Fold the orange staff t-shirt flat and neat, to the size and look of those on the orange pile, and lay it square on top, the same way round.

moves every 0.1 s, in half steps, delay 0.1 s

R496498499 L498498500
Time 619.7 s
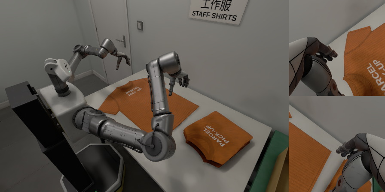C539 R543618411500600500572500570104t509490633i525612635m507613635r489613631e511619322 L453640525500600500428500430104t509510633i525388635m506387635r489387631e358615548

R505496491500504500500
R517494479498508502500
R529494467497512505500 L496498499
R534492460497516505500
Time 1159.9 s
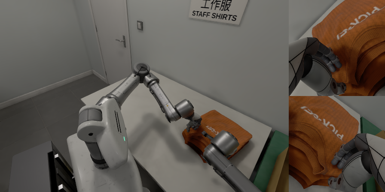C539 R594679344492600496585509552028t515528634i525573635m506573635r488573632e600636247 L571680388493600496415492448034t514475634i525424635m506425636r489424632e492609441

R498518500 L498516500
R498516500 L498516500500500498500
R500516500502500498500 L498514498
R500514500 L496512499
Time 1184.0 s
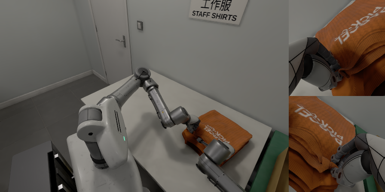C539 R596683346507600504585492552000t519548631i530561635m507562636r489557632e599643246 L572683389506600504415508448000t519451630i521436635m505440634r489443631e492617442

R505466503499500504500t503529485i493479491r500499500 L505468503t503473485
R507464505496500503500t503528484i497476489 L509466505499500504500t503473485e499468496
R509464507496500503500t503528484m500488494r500499500 L511464506497500505500t503473485
R512466508497500505500t503528484i491478490m500487494r500498500 L512464508497500505500t503473485
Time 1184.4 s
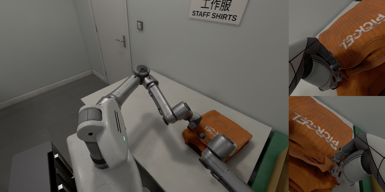C539 R597676346504600503585495552000t519550631i530561635m506561635r489556632e600638246 L573677389504600502415504447000t519451630i521436635m505440634r489443631e492611442

R514466508t503528484i490480491 L512466508t503473485
R512468508498500502500t503528484e503474508 L512468508498500502500t503473485
R512472508498500502500t503528484i494476489 L511472506498500502500t503473485
R509474507t503528484 L509476507498500502500t503473485
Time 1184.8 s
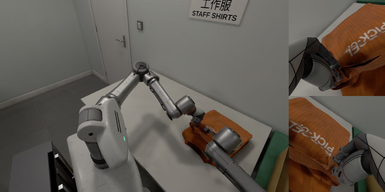C539 R600670348501600501585499552000t519550631i526563636m507560635r489554632e601633248 L576670391501600500415501447000t519451630i521436635m505440634r489443631e491606441

R505484503t503528484 L505484503t503473485
Rt503529484 Lt503473485
Rt503529484 Lt503473485
Rt503529484 Lt503473485
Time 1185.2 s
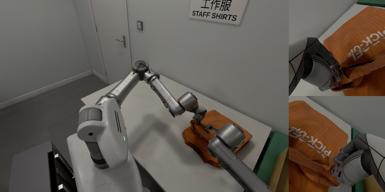C539 R602667349500600500585500552000t519550631i524564636m507560635r489554632e601631249 L577667392500600500415500447000t519451630i521436635m505440634r489443631e491604441

Rt503529484 Lt503473485
Rt503529484 Lt503473485
Rt503529483i497474488 Lt503473485
Rt503529483 Lt503473485
Rt503529483 Lt503473485
Rt503529483 Lt503473485
